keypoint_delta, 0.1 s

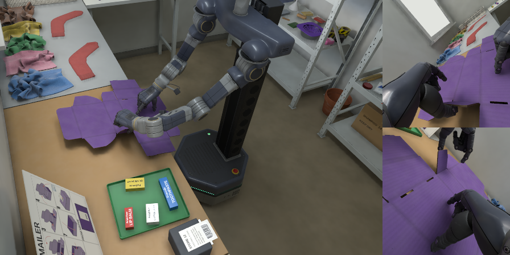R -125 1069 1114, -18 98 -9, -73 -19 -65, 67, tips 15 -11 123, 15 99 125, 6 43 74, -10 40 66, -21 39 59. L -205 994 950, -37 89 28, 71 46 -54, 41, tips 15 -8 124, 15 -84 125, 6 -43 74, -10 -40 66, -21 -39 60. Base. Camera 1087, 7 72 69, 100 -10 0

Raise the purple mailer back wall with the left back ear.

R499504500489498491512503511t500504501i501494501m500500500r500500500l500500500 L476489535524504483529523486t501497500i500500500m500500500r500500500l501500499 B500500500
